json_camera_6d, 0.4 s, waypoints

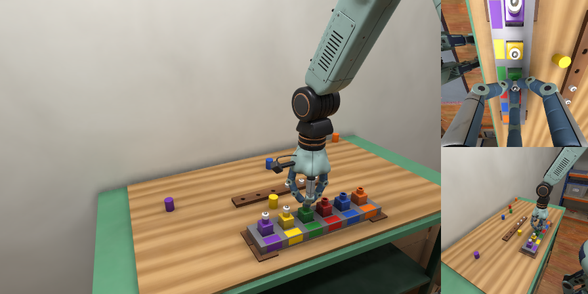R 215 131 700, 6 90 43, 18 -43 89, 10, tips 0 -11 146, 12 6 146, -12 7 146. Base. Camera 1376, -6 -91 -42
{"arm": {"position": [0.215, 0.131, 0.700], "rotation": [-0.982, -0.024, 0.187, 0.179, -0.430, 0.885], "gripper": 0.010, "thumb": [0.000, -0.011, 0.146], "index": [0.012, 0.006, 0.146], "middle": [-0.012, 0.007, 0.146]}, "base": [0.000, 0.000, 0.000]}

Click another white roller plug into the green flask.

{"arm": {"position": [0.215, 0.132, 0.701], "rotation": [-0.982, -0.025, 0.185, 0.177, -0.427, 0.887], "gripper": 0.000, "thumb": [0.000, 0.004, 0.137], "index": [-0.008, -0.004, 0.133], "middle": [0.008, -0.005, 0.134]}, "base": [0.000, 0.000, 0.000]}
